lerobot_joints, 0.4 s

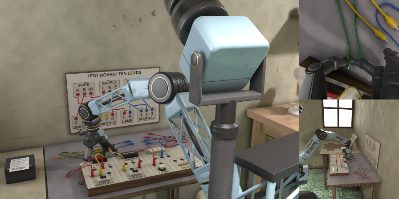R joints -5 34 15 84 -17 63 91, 788 165 828, 5 -10 -99, 40 -91 11, 5, tips 0 -16 158, 30 106 171, 0 12 160, -30 106 171. Torso joints 239. Camera -469 645 1519, 82 -51 -27, -53 -85 0
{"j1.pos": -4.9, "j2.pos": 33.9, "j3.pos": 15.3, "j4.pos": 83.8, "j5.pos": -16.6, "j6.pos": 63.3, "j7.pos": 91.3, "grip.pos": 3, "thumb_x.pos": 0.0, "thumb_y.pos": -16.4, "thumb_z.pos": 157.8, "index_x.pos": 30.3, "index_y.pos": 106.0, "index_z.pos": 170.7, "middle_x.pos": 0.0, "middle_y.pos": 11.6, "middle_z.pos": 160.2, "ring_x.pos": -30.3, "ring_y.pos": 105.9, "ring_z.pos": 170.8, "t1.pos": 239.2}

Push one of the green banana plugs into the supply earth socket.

{"j1.pos": -5.0, "j2.pos": 33.4, "j3.pos": 15.3, "j4.pos": 83.2, "j5.pos": -16.6, "j6.pos": 64.2, "j7.pos": 91.0, "grip.pos": 0, "thumb_x.pos": 0.0, "thumb_y.pos": -8.2, "thumb_z.pos": 154.0, "index_x.pos": 30.3, "index_y.pos": 96.1, "index_z.pos": 175.2, "middle_x.pos": 0.0, "middle_y.pos": -1.5, "middle_z.pos": 153.4, "ring_x.pos": -30.3, "ring_y.pos": 100.0, "ring_z.pos": 174.2, "t1.pos": 239.2}
